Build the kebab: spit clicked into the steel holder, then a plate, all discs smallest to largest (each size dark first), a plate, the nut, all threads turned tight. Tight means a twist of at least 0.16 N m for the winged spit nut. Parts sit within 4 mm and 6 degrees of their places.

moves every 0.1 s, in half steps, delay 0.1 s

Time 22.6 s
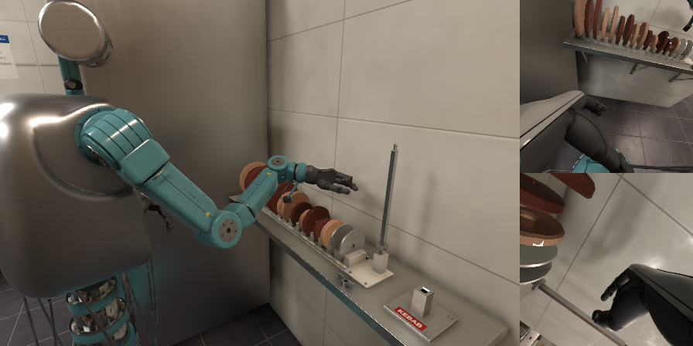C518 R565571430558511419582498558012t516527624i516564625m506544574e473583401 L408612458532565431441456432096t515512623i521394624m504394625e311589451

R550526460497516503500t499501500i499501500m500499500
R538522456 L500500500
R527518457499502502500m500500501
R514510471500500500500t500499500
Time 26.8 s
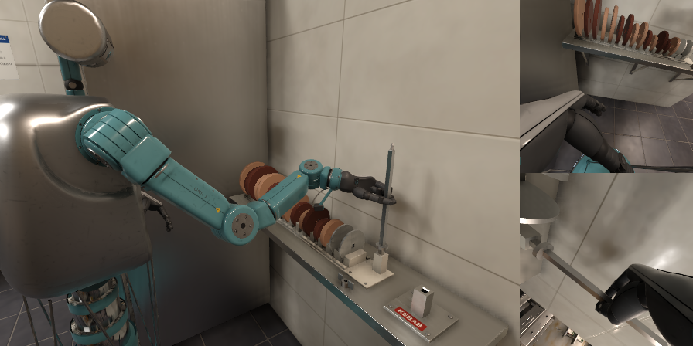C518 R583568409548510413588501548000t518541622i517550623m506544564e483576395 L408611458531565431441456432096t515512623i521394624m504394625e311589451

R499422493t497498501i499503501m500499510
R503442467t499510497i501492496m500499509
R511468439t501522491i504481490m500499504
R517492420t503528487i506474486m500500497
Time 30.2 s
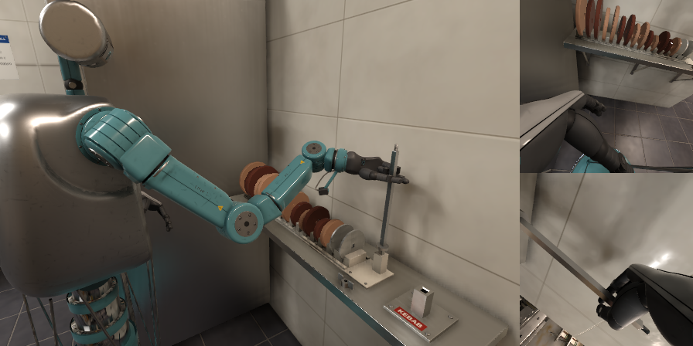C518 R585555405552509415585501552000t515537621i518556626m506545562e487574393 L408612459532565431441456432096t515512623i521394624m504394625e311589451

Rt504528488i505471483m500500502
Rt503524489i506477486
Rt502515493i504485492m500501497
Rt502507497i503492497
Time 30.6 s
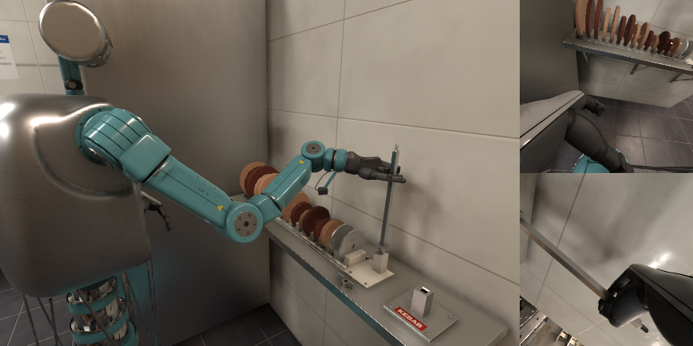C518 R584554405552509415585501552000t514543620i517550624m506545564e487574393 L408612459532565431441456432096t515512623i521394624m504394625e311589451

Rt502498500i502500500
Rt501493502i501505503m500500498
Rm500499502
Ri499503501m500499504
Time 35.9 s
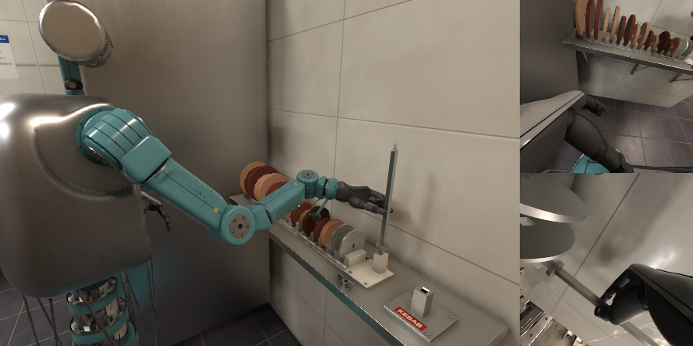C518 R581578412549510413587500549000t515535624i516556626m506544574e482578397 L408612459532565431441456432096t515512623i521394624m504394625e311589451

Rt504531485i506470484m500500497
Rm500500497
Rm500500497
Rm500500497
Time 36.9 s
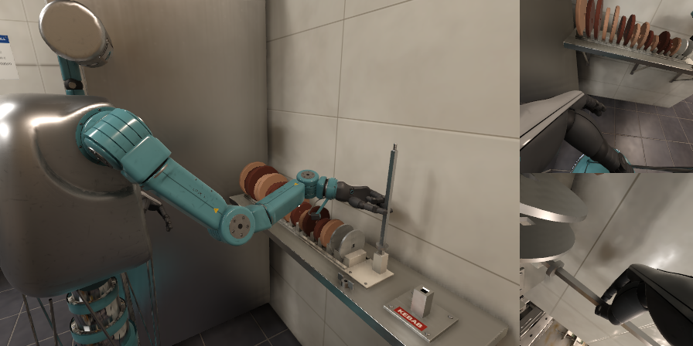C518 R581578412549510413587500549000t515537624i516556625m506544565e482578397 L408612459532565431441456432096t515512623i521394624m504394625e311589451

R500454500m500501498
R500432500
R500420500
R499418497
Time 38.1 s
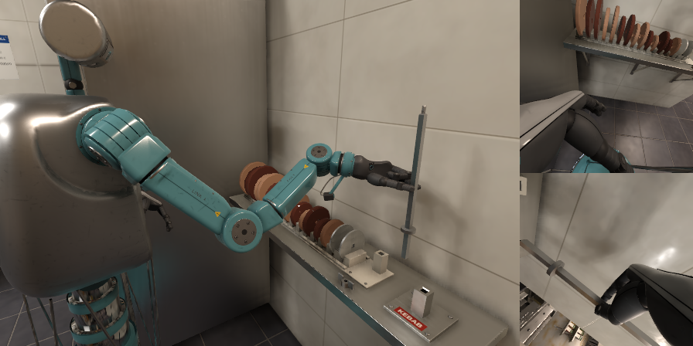C518 R586555391549510413587500549000t516537624i516556625m507545563e486576385 L408612459532565431441456432096t515512623i521394624m504394625e311589451

R512510436
R509510449
R507510464
R503506482
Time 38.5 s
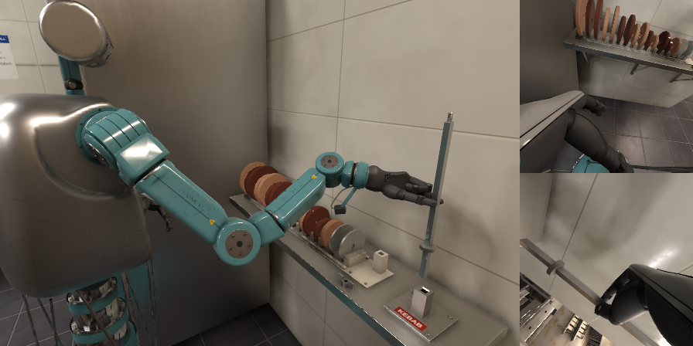C518 R589557377549510413587500549000t516537624i516556625m507545563e486577376 L408612459532565431441456432096t515512623i521394624m504394625e311589451

hold
hold
R498498499
hold
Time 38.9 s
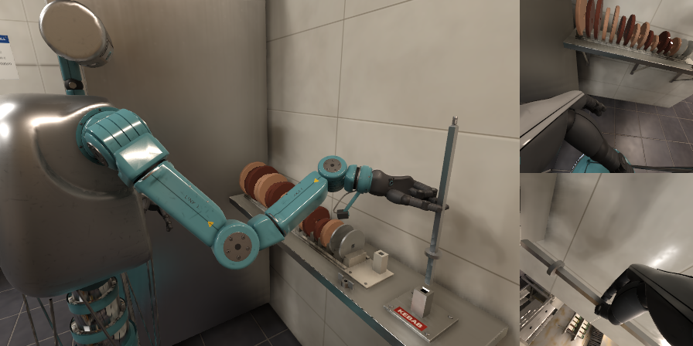C518 R589558375549510413587500549000t516537624i516556625m507545563e485577374 L408612459532565431441456432096t515512623i521394624m504394625e311589451

R500500500
R499506502499498502500
R497512501500496504500
R498514499501496503500
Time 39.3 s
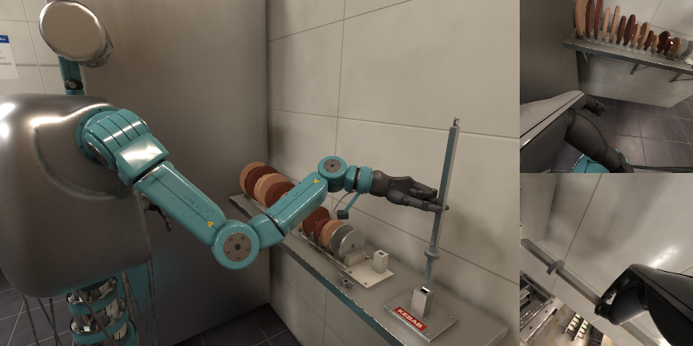C518 R589559375549510414587500549000t516537624i516556625m507545563e485577374 L408612459532565431441456432096t515512623i521394624m504394625e311589451

R500510500501496503500
R500508500
R500506500
R498510499
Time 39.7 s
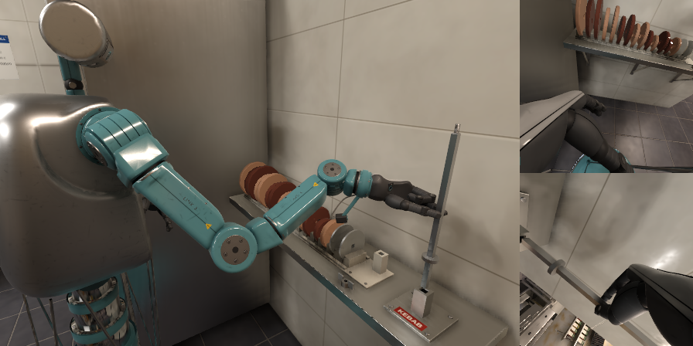C518 R589562375551511415586502552000t516537624i516556625m507545563e484578373 L408612459532565431441456432096t515512623i521394624m504394625e311589451

R498512499
R500512500
R500512500
hold
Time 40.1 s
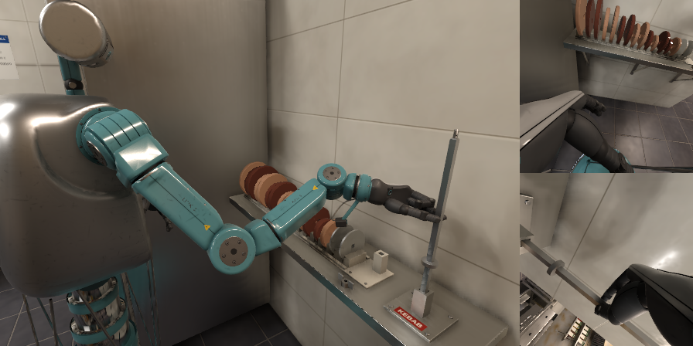C518 R589564374551512415586502552000t516537624i516556625m507545563e483578373 L408612459532565431441456432096t515512623i521394624m504394625e311589451

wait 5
R498498499
Rt502530486
hold
hold
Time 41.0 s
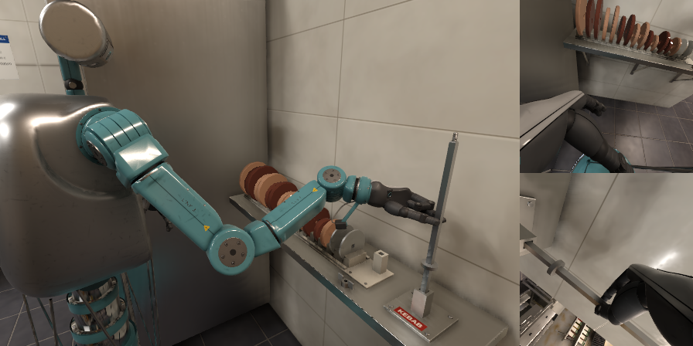C518 R589565374551512415586502552000t516537624i516556625m507545563e483579373 L408612459532565431441456432096t515512623i521394624m504394625e311589451

R500522500
R500544500
R500556500
R499550502
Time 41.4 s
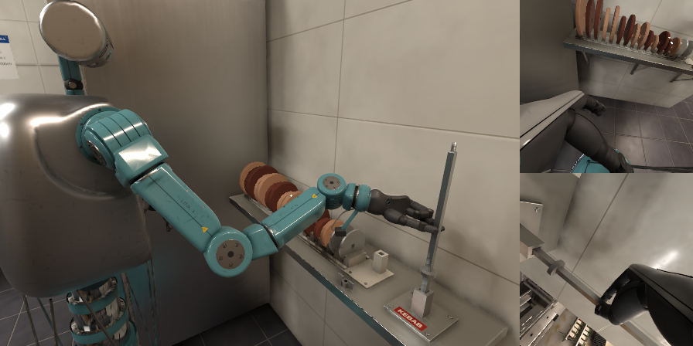C518 R589571374551512415586502552000t516537624i516556625m507545563e482580373 L408612459532565431441456432096t515512623i521394624m504394625e311589451

R497542501
R498532499
R500530500
R500538500
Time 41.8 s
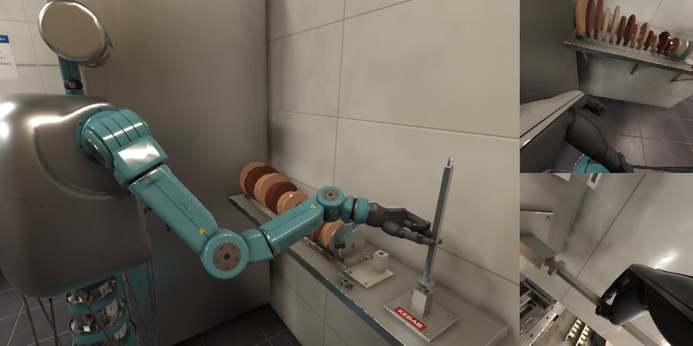C518 R589578374551510415586501552000t514537624i516556625m507545563e480581373 L408612459532565431441456432096t515512623i521394624m504394625e311589451

R500536500
hold
hold
hold
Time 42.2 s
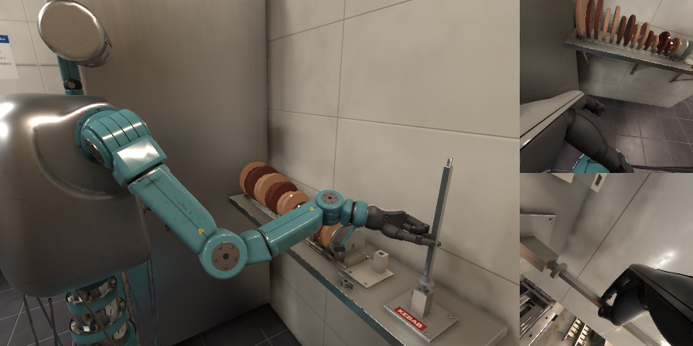C518 R589580375552510415585500552000t509537623i516557625m507545563e479582373 L407612459532565431441456432096t515512623i521394624m504394625e311589451

R501514498
R501500498
R501490498
R499480497
R499480497
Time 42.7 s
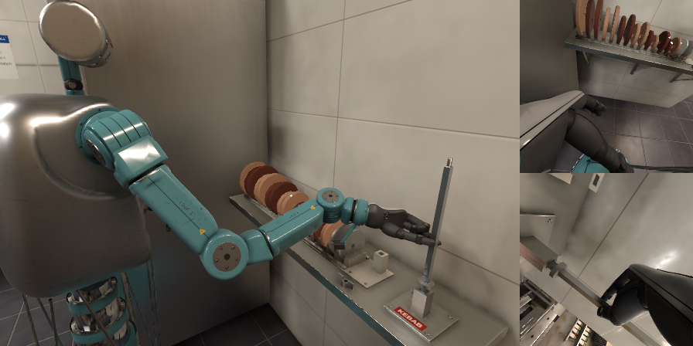C518 R589579375551511415585501552000t511537624i516556625m507545563e480582373 L408612459532565431441456432096t515512623i521394624m504394625e311589451

hold
Rt503530486
hold
hold
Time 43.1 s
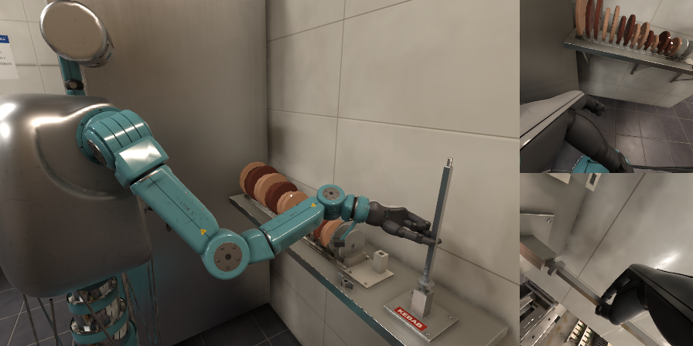C518 R589578375551512415585502552000t515537624i516556625m507545563e480581373 L408612459532565431441456432096t515512623i521394624m504394625e311589451

R499494497t500516494i503484493
R499496497t501500500i500499500
R499498497t500499500i500501500
R501502498t500498500i499501500
R501506498t499498500i500501500
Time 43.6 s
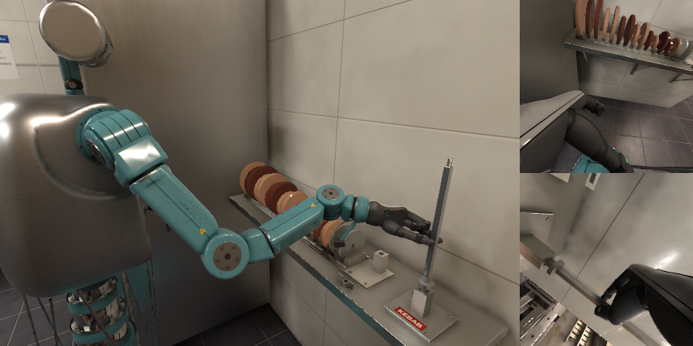C518 R589577374551511415586502552001t516536624i516559626m507545562e480581373 L408612459532565431441456432096t515512623i521394624m504394625e311589451

R497508501t499497500i499502500
R495506507t500493500i499507499m500499504
R492502514t500494500i499507499
R481496533i500505499m500499508
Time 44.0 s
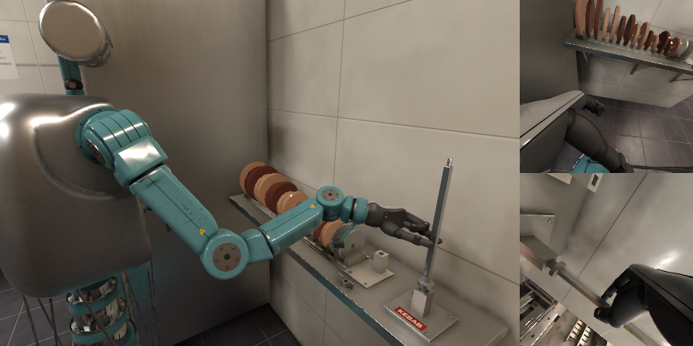C518 R589578375551511415586502552007t515531624i515563625m507544564e480582373 L408612459532565431441456432096t515512623i521394624m504394625e311589451

R470494548500498500500t500499500i500501500m500500505
R465488550502486505500m500500503
R464484543504474511500m500500502
R467480531503468514500m500500502
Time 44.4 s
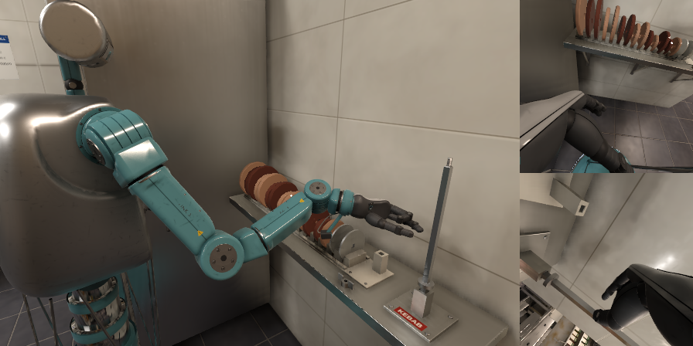C518 R583576385557514419582503557011t515528624i515566625m507544570e477584376 L408612459532565431441456432096t515512623i521394624m504394625e311589451

R472480525503466514500
R474478524504466515500m500500502
R474480524504466515500m499500502
R473482521504464515500
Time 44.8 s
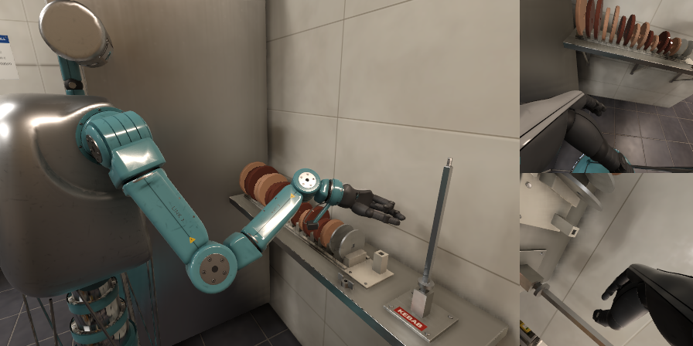C518 R577573391573523435565509576011t515528624i515566625m507544572e474585366 L408612459532565431441456432096t515512623i521394624m504394625e311589451

R473484521504464515500m500500502
R475486522504466515500m500500501
R475492522504466515500
R476498520504466515500
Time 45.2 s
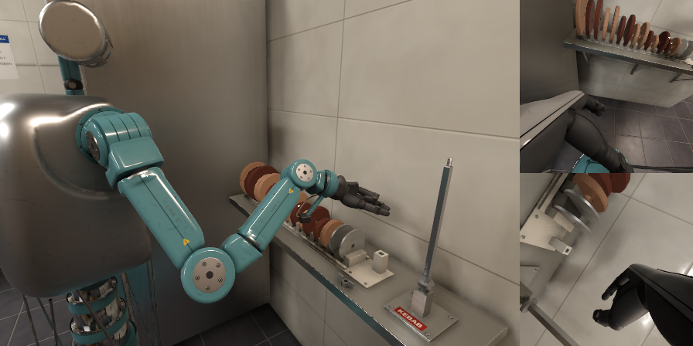C518 R572570397584533456542513590011t515528624i515566625m506543574e475581355 L408612459532565431441456432096t515512623i521394624m504394625e311589451

R476504520504464515500
R476510520504464515500
R476518520504466515500
R476524520506466516500
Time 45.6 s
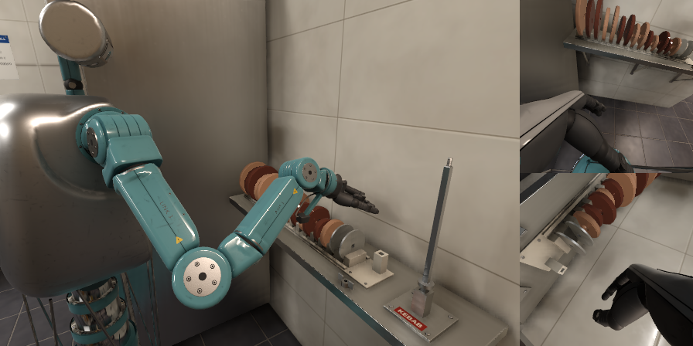C518 R567572402588543479516513598011t515528624i515565625m506543574e475575345 L408612459532565431441456432096t515512623i521394624m504394625e311589451

R476530520506466516500
R476538520505466513500
R476548520504464515500
R476554520504464515500
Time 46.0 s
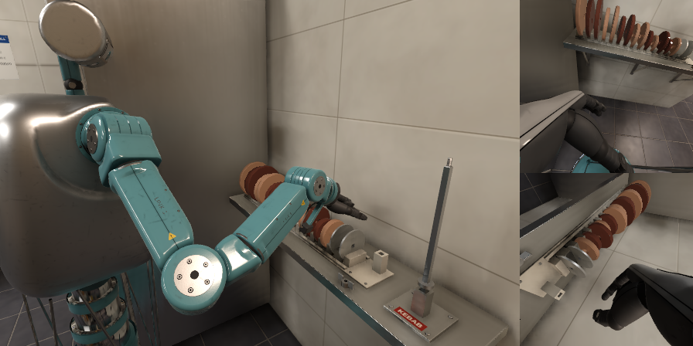C518 R561579407585552503491510599011t515528624i515565625m506543574e474570337 L408612459532565431441456432096t515512623i521394624m504394625e311589451

R476556520504466515500
R475558522504466515500
R478558521504466515500
R486558522505468513500
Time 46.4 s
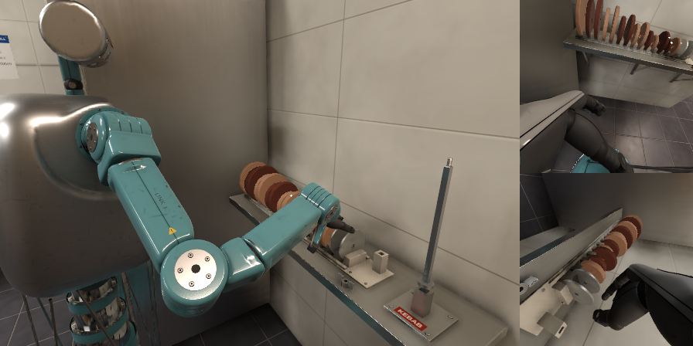C518 R556592413576560525465505594011t515529624i515565625m506543574e475567334 L408612459532565431441456432096t515512623i521394624m504394625e311589451

R497556523504474511500
R502534516502486505500
R499512506
hold
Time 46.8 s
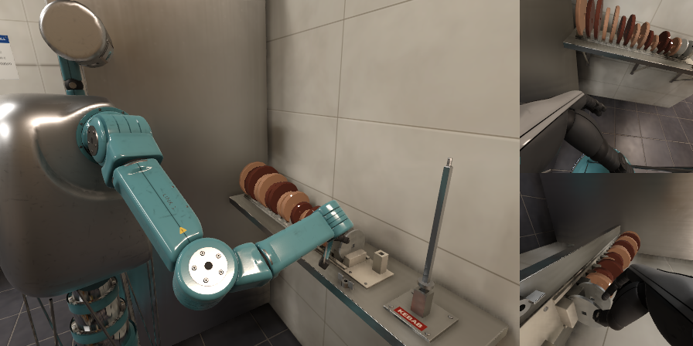C518 R555601417567564537452500587011t515528624i515565625m506543574e477569340 L408612459532565431441456432096t515512623i521394624m504394625e311589451

hold
hold
hold
R516514509
R529528519
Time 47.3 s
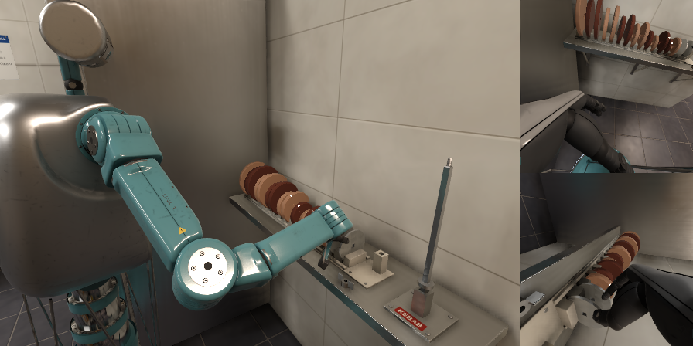C518 R555601417567564537452500588011t515528624i515565625m506543574e477569340 L408612459532565431441456432096t515512623i521394624m504394625e311589451

R531530520
R523522512
R511510505
hold
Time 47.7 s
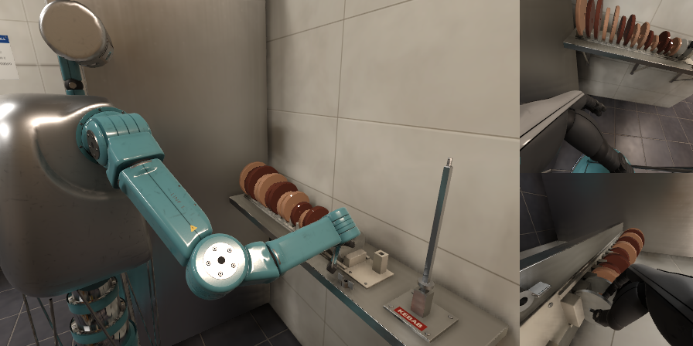C518 R560607420567564537452500587011t515528624i515565625m506543574e481571346 L408612459532565431441456432096t515512623i521394624m504394625e311589451

R500500500
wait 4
R502502501
hold
hold
hold
